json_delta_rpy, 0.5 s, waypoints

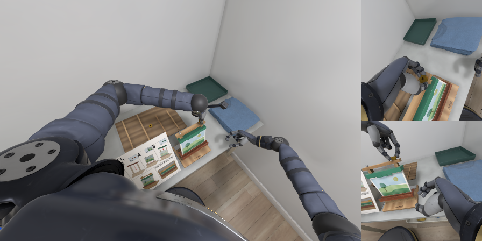R 499 -123 944, -44 62 -64, 82 58 0, 25, tips 16 27 124, 23 68 126, 7 67 125, -10 40 66, -22 39 60. L 515 66 1040, -12 -17 -98, -94 -28 16, 19, tips 16 -30 124, 23 -64 125, 6 -65 125, -10 -41 59, -21 -39 54. Base. Head 22 55. Camera 117 28 1586, 53 22 -82, 38 -93 0

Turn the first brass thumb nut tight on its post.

{"right": {"position": {"x": 0.0, "y": -0.3, "z": 0.0}, "thumb": {"thumb_x": 0.1, "thumb_y": 0.0, "thumb_z": 0.0}, "index": {"index_x": 0.0, "index_y": 0.1, "index_z": 0.0}, "middle": {"middle_x": 0.0, "middle_y": 0.1, "middle_z": 0.0}, "ring": {"ring_x": 0.0, "ring_y": 0.0, "ring_z": 0.2}, "little": {"little_x": 0.2, "little_y": 0.0, "little_z": 0.0}}, "left": {"position": {"x": -0.3, "y": 0.6, "z": 0.8}, "rotation": {"roll": -1.6, "pitch": -2.4, "yaw": -12.9}, "grip": 0.04, "thumb": {"thumb_x": 0.7, "thumb_y": -21.0, "thumb_z": -7.6}, "index": {"index_x": -1.0, "index_y": 10.4, "index_z": -3.6}, "middle": {"middle_x": 0.5, "middle_y": 10.8, "middle_z": -4.4}, "ring": {"ring_x": 0.0, "ring_y": -1.0, "ring_z": -2.8}, "little": {"little_x": 0.1, "little_y": -1.0, "little_z": -1.6}}, "head": {"pan": -0.1, "tilt": 0.0}}
